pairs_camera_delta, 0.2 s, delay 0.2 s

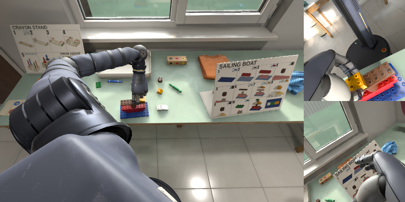R 369 -27 289, -53 -23 81, 77 -54 34, 96, tips 15 -12 123, 21 106 124, 4 106 125, -13 107 122, -28 104 102. L -85 -14 737, -12 59 80, -9 -81 58, 26, tips 15 -28 124, 23 -69 125, 5 -69 125, -10 -43 56, -22 -41 51. Base. Head 49 54. Camera 1455, 0 -58 -81

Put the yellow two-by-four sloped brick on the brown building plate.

L: position x=+0 y=+3 z=+3 grip=-15 thumb thumb_x=+2 thumb_y=-22 thumb_z=-7 index index_x=+0 index_y=+12 index_z=-3 middle middle_x=+0 middle_y=+8 middle_z=-2 ring ring_x=+0 ring_y=+0 ring_z=+0 little little_x=+1 little_y=+1 little_z=+1 | base forward=+0 left=+0 turn_left=+0.0
